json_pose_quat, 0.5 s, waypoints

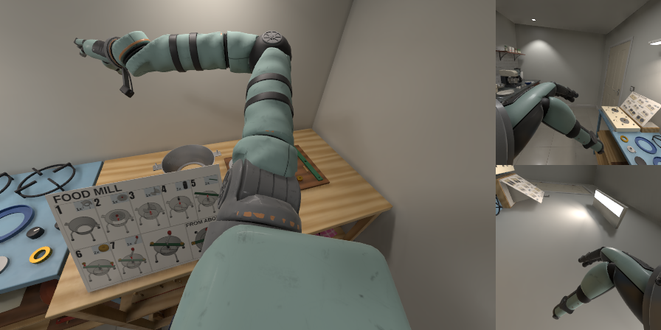R 512 -563 475, 56 -63 -54, 80 22 56, 81, tips 13 -10 103, 18 89 104, 3 90 105. L 391 250 585, 70 -47 -54, -67 -69 -27, 81, tips 13 10 103, 18 -89 104, 3 -89 105. Base. Head -80 43. Camera 23 -82 626, 10 -72 -69, -98 -17 3
{"right": {"position": [0.512, -0.563, 0.475], "rotation": [0.478, 0.622, 0.620, -0.029], "gripper": 0.081, "thumb": [0.013, -0.010, 0.103], "index": [0.018, 0.089, 0.104], "middle": [0.003, 0.090, 0.105]}, "left": {"position": [0.391, 0.250, 0.585], "rotation": [0.062, 0.787, -0.391, 0.473], "gripper": 0.081, "thumb": [0.013, 0.010, 0.103], "index": [0.018, -0.089, 0.104], "middle": [0.003, -0.089, 0.105]}, "base": [0.000, 0.000, 0.000], "head": [-1.397, 0.754]}

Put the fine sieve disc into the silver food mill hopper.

{"right": {"position": [0.460, -0.649, 0.386], "rotation": [0.389, 0.717, 0.574, -0.078]}, "left": {"position": [0.390, 0.249, 0.585]}}
